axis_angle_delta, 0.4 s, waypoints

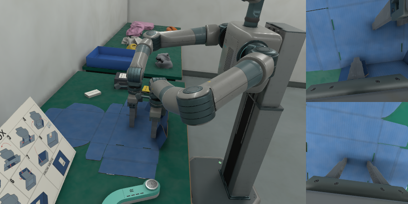R 577 82 15, 0 0 -100, -10 -99 0, 80. L 474 221 29, 1 0 -100, -11 -99 0, 0. Base. Camera 548 1133 715, -6 -87 -48, -100 2 8

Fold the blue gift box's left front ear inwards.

right position: 0.1 0.0 -0.8; rotation: -0.72 -0.56 -0.40 0.4; gripper: 8.0
left position: -0.1 0.1 0.0; rotation: -0.58 0.81 0.03 0.4
base: 0.0 0.0 0.0
